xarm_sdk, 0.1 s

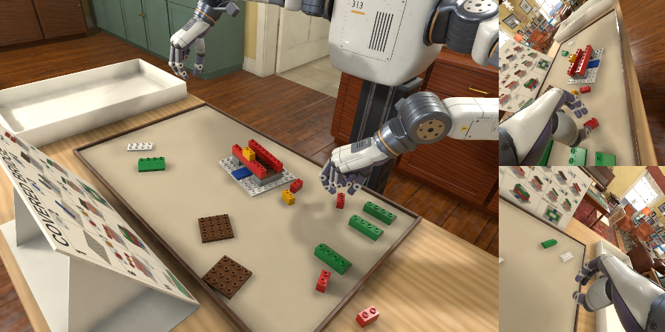R 520 -291 180, 0 0 -100, 98 -22 0, 17, tips 15 30 124, 24 63 125, 7 63 125, -10 40 66, -21 39 60. L 481 201 54, 0 0 -100, -52 85 0, 23, tips 15 -29 124, 23 -66 125, 6 -67 125, -10 -41 66, -21 -39 60. Base. Camera 1029 460 519, -57 -57 -59, -72 69 3
right.set_servo_cartesian([520.2, -290.8, 179.6, 179.8, 0.1, 77.3])
right.set_gripper_position(155)
right.move_thumb(14.9, 30.5, 124.4)
right.move_index(24.0, 62.7, 125.4)
right.move_middle(6.7, 63.2, 125.5)
right.move_ring(-10.2, 40.5, 66.3)
right.move_little(-21.3, 38.8, 59.7)
left.set_servo_cartesian([480.6, 200.7, 53.9, 179.9, 0.2, -148.4])
left.set_gripper_position(200)
left.move_thumb(15.2, -29.0, 123.8)
left.move_index(23.3, -66.4, 125.1)
left.move_middle(6.1, -66.7, 124.7)
left.move_ring(-9.8, -40.7, 65.6)
left.move_little(-21.4, -38.9, 59.5)
base.move(0.0, 0.0, 0.0)

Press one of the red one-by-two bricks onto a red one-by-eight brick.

right.set_servo_cartesian([520.1, -298.3, 180.5, 179.8, 0.2, 77.2])
right.move_thumb(14.8, 30.4, 124.3)
right.move_index(24.0, 62.6, 125.4)
right.move_middle(6.7, 63.1, 125.5)
right.move_ring(-10.3, 40.7, 65.5)
right.move_little(-20.9, 38.8, 59.7)
left.set_servo_cartesian([481.5, 201.7, 53.9, 179.9, 0.1, -148.4])
left.set_gripper_position(234)
left.move_thumb(15.0, -25.2, 124.2)
left.move_index(23.3, -67.3, 125.3)
left.move_middle(6.0, -67.7, 125.1)
left.move_ring(-9.8, -41.0, 66.0)
left.move_little(-21.1, -39.0, 60.3)
